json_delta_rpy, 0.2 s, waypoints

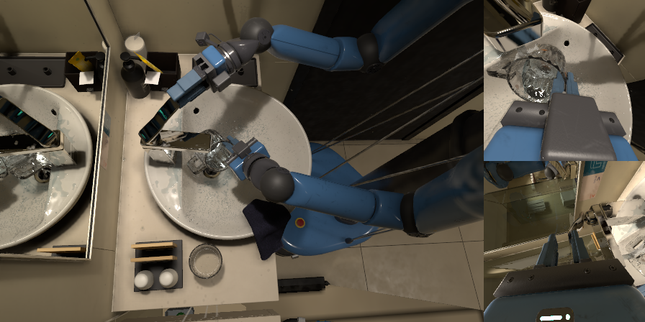R 586 129 299, 56 81 -18, -10 -14 -98, 29. L 461 126 120, 61 -51 -60, -55 -82 14, 7. Camera 402 435 909, 2 -32 -95, -96 -28 8

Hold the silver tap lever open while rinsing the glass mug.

{"right": {"position": {"x": -0.4, "y": 0.0, "z": 0.5}, "rotation": {"roll": 0.1, "pitch": 0.0, "yaw": 0.0}}, "left": {"position": {"x": 1.5, "y": 1.6, "z": 3.5}, "rotation": {"roll": -4.1, "pitch": 2.5, "yaw": 2.9}, "grip": 0.00}}
